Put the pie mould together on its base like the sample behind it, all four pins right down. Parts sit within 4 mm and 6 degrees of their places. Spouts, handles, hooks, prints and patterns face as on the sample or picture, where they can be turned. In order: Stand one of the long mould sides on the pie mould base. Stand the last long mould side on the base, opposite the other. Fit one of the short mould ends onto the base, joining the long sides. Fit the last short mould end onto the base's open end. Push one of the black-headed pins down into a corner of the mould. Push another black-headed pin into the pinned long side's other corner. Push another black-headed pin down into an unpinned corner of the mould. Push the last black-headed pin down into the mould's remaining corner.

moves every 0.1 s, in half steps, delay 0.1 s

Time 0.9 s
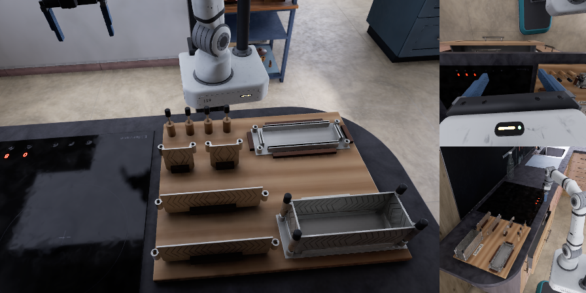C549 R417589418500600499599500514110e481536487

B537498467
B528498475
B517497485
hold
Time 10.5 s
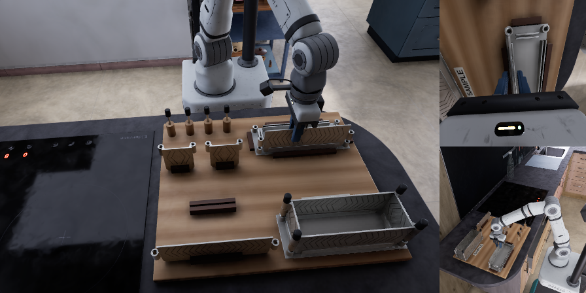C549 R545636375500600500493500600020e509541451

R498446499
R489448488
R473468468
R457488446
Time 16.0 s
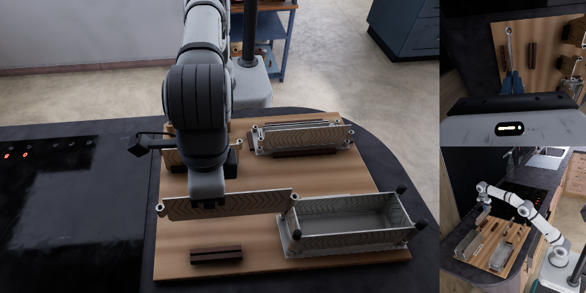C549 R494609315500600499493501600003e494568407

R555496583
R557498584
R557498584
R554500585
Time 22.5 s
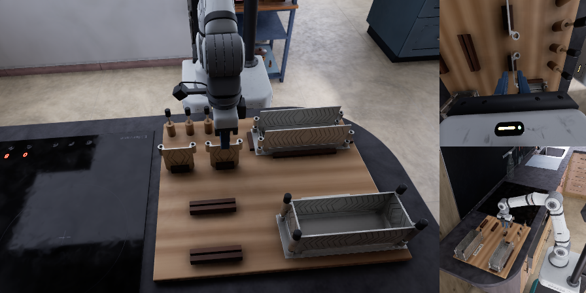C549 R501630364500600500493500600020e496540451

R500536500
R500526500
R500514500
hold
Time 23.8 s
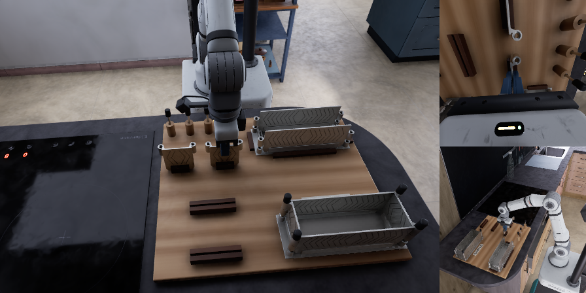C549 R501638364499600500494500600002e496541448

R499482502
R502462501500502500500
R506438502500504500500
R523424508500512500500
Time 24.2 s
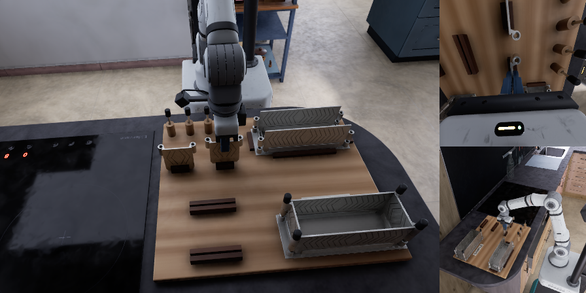C549 R501632364499600500494500600002e496540450

R550420514500528500500
R575428521500542500500
R593442524501552498500
R601464527501558498500
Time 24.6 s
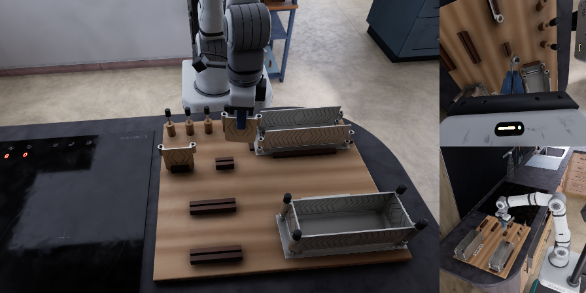C549 R513616367499600499517501598002e498538456

R604484528501558498500
R605496526501558498500
R604502528501560498500
R603504528501560498500
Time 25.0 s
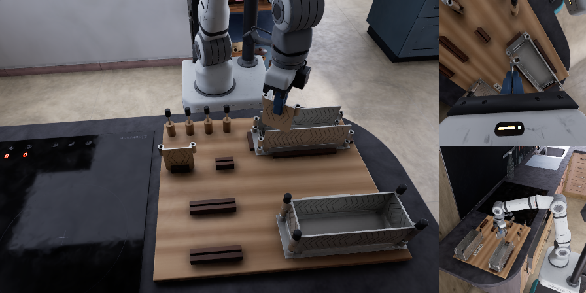C549 R535613374500600500557500582002e502538459

R603504528501558498500
R603502528500558500500
R604502528500560500500
R604502528501560498500
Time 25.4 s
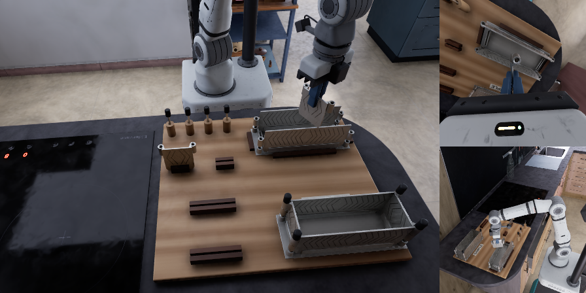C549 R556614380499600500586500551002e508539458

R603504526501558498500
R589504523501550498500
R568504518501540498500
R541500511501526498500
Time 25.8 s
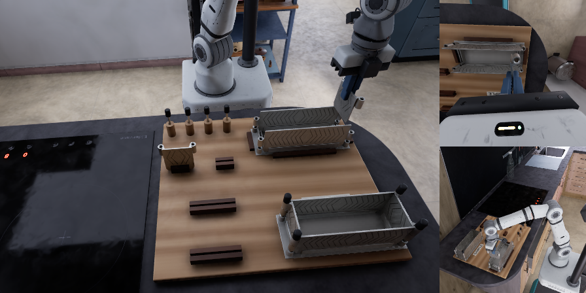C549 R577614386500600500599500514002e516541455

R517500506
R504500501
hold
hold
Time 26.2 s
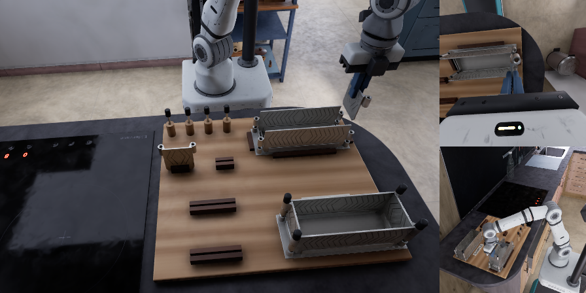C549 R580614387501600501600499506002e519542454

hold
R498506499
R496512499
R496518499
R498524499
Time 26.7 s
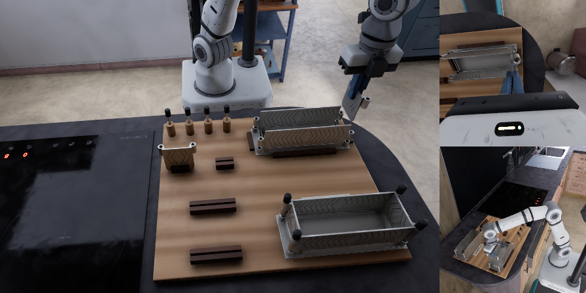C549 R580616387501600501600499506002e519542454

R499534502
R501544503
R501550503
R499552502
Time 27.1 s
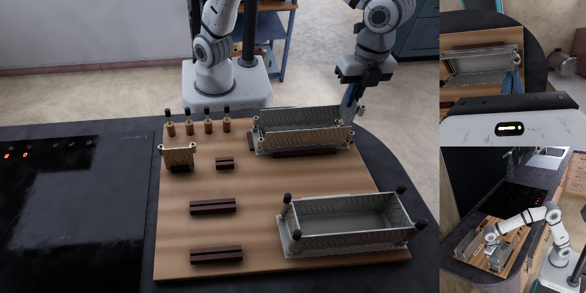C549 R580623387501600501600499506002e519542453

R500546500
R500538500
R500530500
R500524500
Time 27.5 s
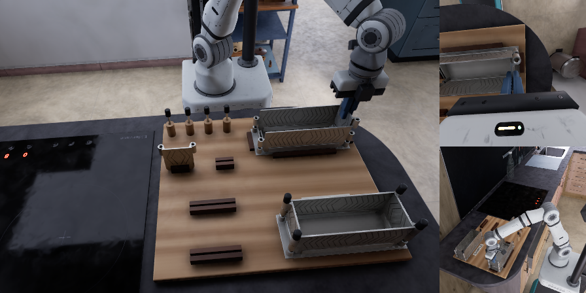C549 R580633387501600501600499506002e521543452

R500518500
R500512500
hold
hold
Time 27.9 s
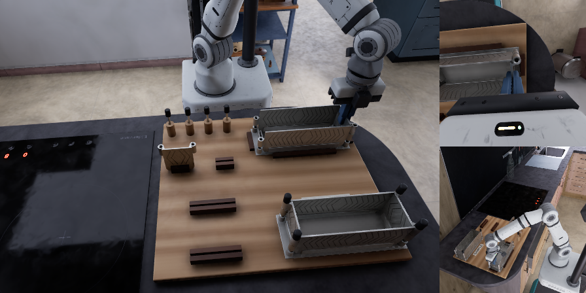C549 R580637387501600501600499506002e522544451

R500502500499500502518
hold
hold
hold
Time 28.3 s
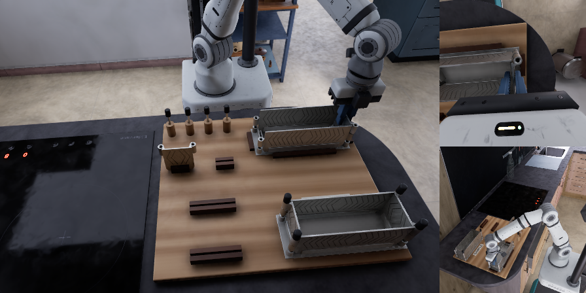C549 R580637387500600501600500506015e522544450

hold
hold
R500492500
R500480500
R497462501
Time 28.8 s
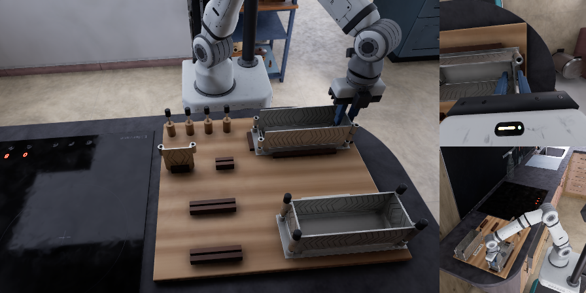C549 R580637387500600501600500506020e522544451

R496444501501502498500
R478448495500510500500
R451470490500520500500
R425492484500532500500
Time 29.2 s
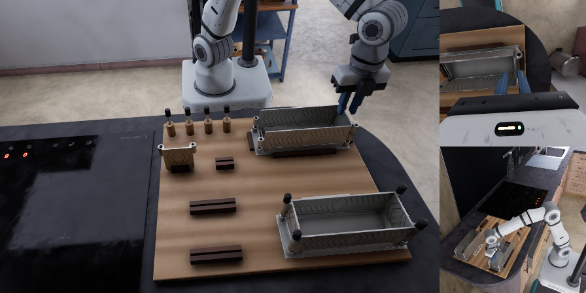C549 R578627386501600500600499504020e519542453

R403498481500540500500
R392500477500544500500
R390500476500546500500
R389502478499546502500
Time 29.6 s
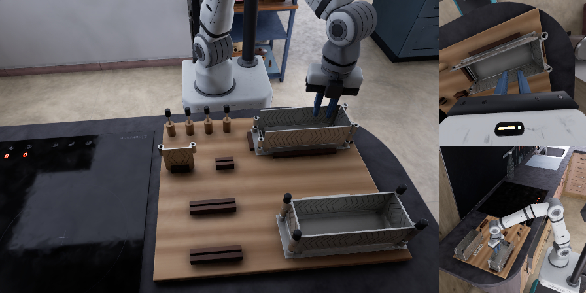C549 R559626382501600500597499477020e511540456

R389502478499546502500
R389500478499546502500
R390500476499546502500
R390502476499544502500
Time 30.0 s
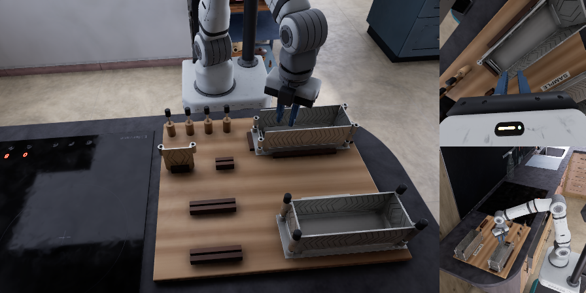C549 R536626377501600500584499445020e503538458

R390502476500544500500
R390502476500546500500
R390500476499546502500
R390500476499546502500
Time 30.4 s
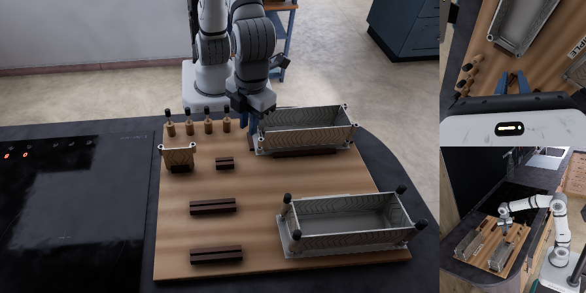C549 R512627371502600500561499421020e498538458

R390502476499546502500
R390502476499546502500
R392502477499544502500
R404500479499540502500
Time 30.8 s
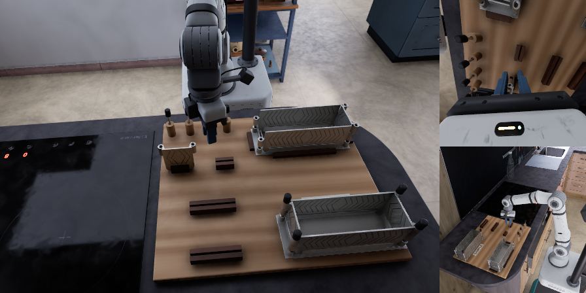C549 R489627366501600499531499405020e493539454

R423500483499532502500
R451502490500520500500
R478502495500510500500
R494500498
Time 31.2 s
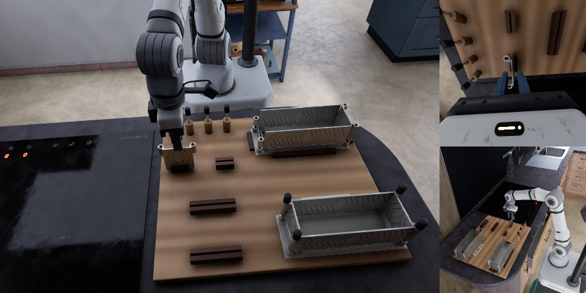C549 R472627362501600499507499400020e488540450

hold
hold
hold
R500510500
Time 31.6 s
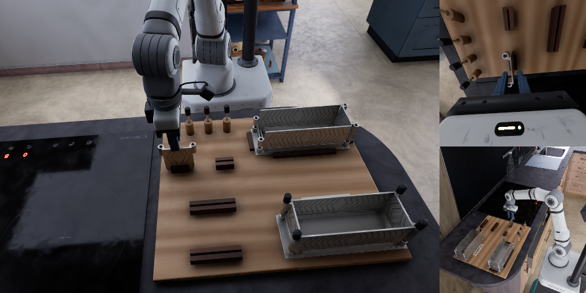C549 R472627362501600499506499400020e488540449

R500524500499498502500
R500536500
R500540500
R500536500
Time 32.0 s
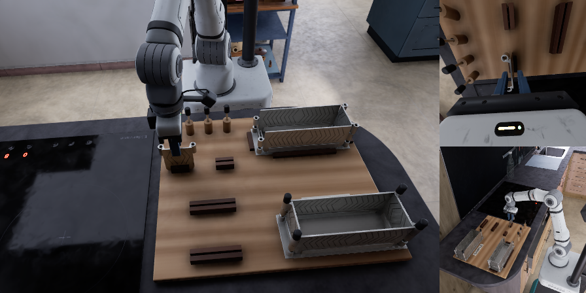C549 R472633362500600499507499400020e488541448

R499526502
R499514502
hold
hold
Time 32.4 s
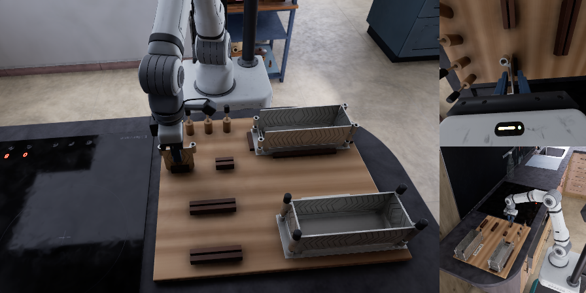C549 R472638362500600499507499400020e487542446

hold
R500498500500500500480
hold
hold
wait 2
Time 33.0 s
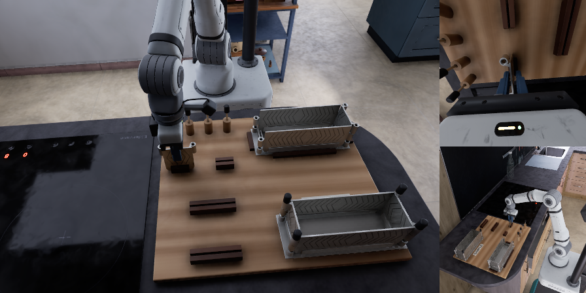C549 R472637362500600499507499400009e487542446

hold
R500492500
R500480500
R502458501500498500500
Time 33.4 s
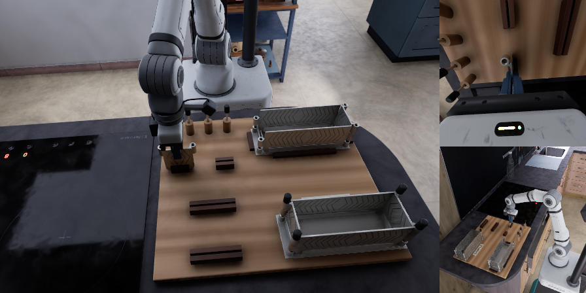C549 R472637362500600499507499400002e487542446

R507436504500496500500
R520420509500484500500
R543414516500464500500
R562428523503448499500
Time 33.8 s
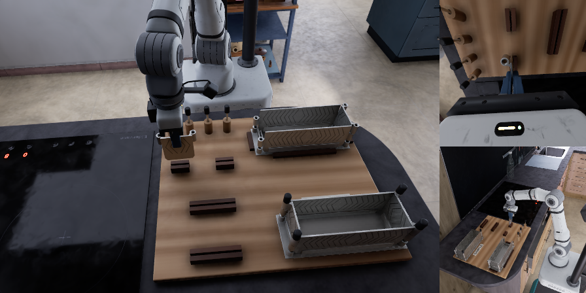C549 R473625363500600499512499401002e489540451

R575448529503440499500
R579470530500436500500
R580488531500434500500
R580500531501434498500
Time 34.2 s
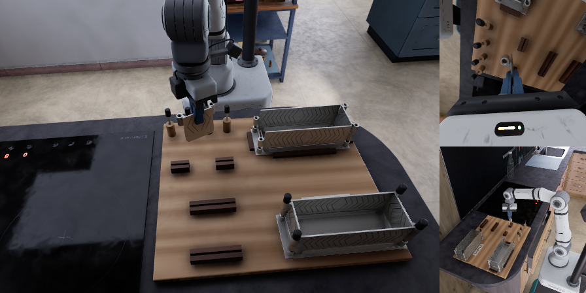C549 R488613369500600499552499414002e493537460

R579504528501434498500
R579502528500434500500
R580502531500436500500
R579502530501436498500
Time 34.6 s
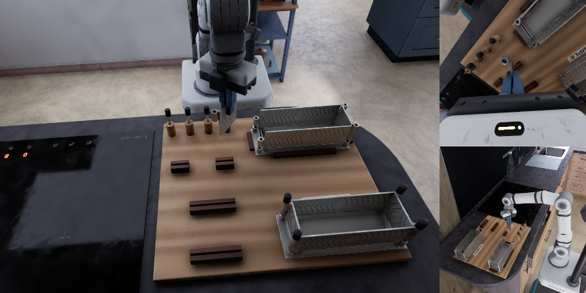C549 R505613375500600499586499449002e495536466

R577502530501436498500
R569502527500442500500
R556502521500454500500
R535502514500470500500
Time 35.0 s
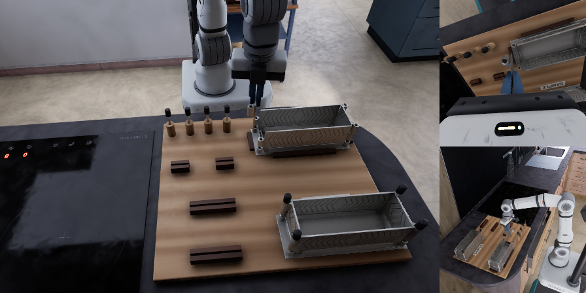C549 R521614382500600499600500493002e497536470

R515502505501486498500
R504500501
hold
hold
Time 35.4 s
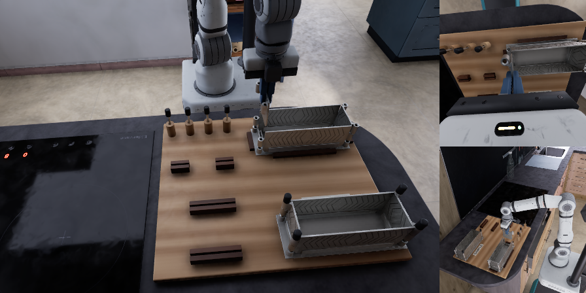C549 R526614384501600499600499507002e498536470

R500506500
R500512500499502502500
R500518500
R502524501
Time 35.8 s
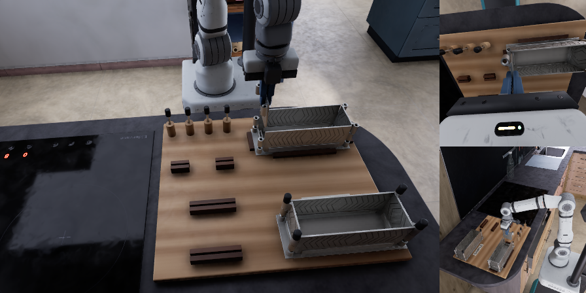C549 R526616383500600499600500506002e498536470

R499534502
R500544500
R500550500
R500552500
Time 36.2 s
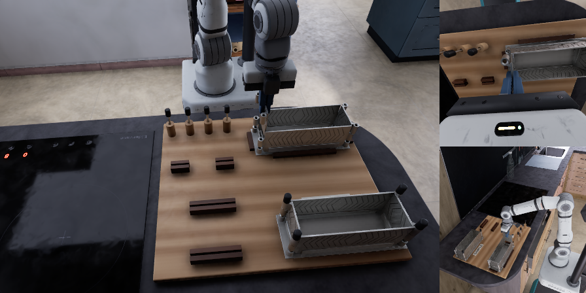C549 R526624384500600499600500506002e498536468

R499546502
R500538500
R500530500
R500524500
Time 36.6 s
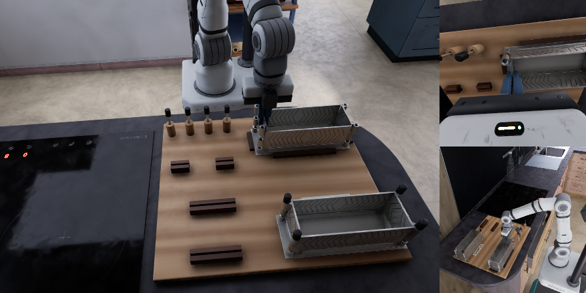C549 R526634383500600499600500506002e499536464

R499516502
R500512500
hold
hold
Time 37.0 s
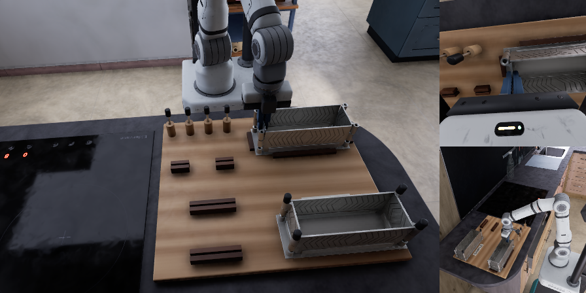C549 R526637384500600499600500506002e500537463

R500502500500500500527
hold
hold
hold
hold
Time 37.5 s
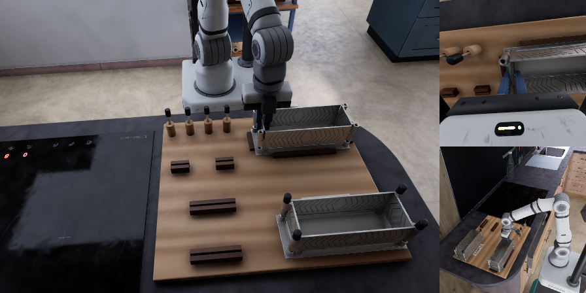C549 R526637383500600499600500506016e500537463

hold
R500496500
R500486500
R499472502
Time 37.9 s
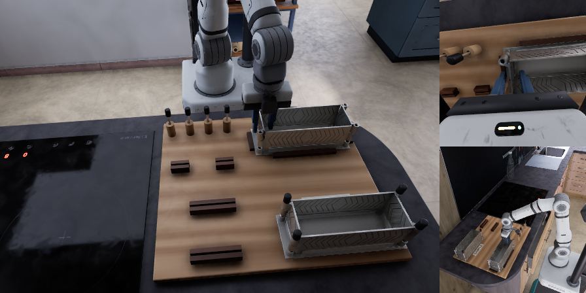C549 R526637383500600499600500506029e500537463

R497448501
R492432504
R472440516
R446460529
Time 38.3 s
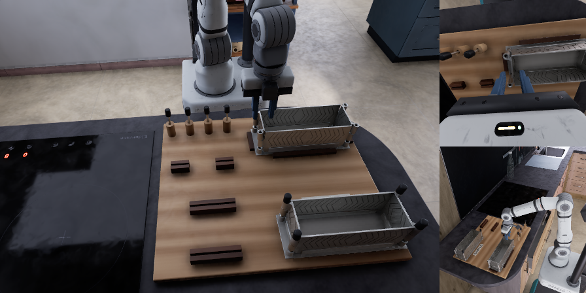C549 R525625384500600499600500506029e499536467

R423482542502500501500
R413498547
R424506540
R444506530
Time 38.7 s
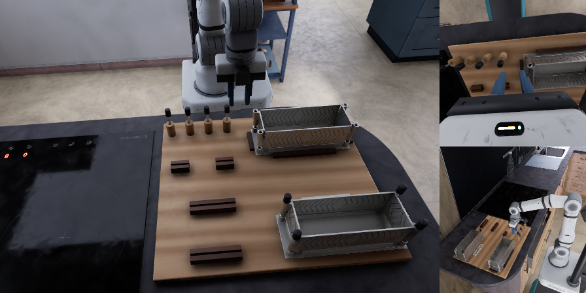C549 R509622393500600500600500506029e494535478

R470506515
R490504505
hold
R500500500
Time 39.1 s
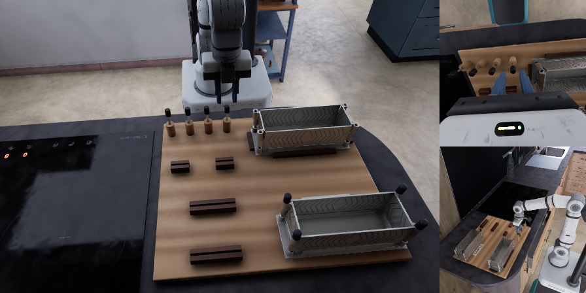C549 R503623395500600500600500506029e493535483

hold
hold
R500516500500498500500
R500532500
R500540500
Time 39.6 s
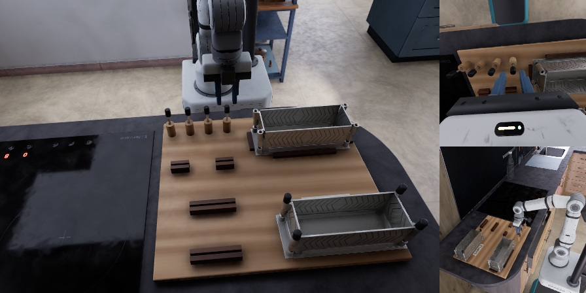C549 R503626396500600500600500507029e494535482

R500536500
R500522500
R500508500
hold
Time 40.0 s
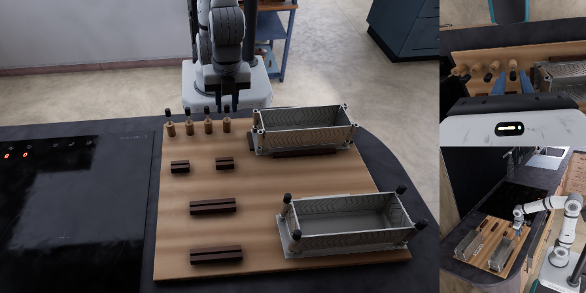C549 R503632395500600500600500507029e494535479

hold
R500498500501500498471
hold
R500500500500500500500
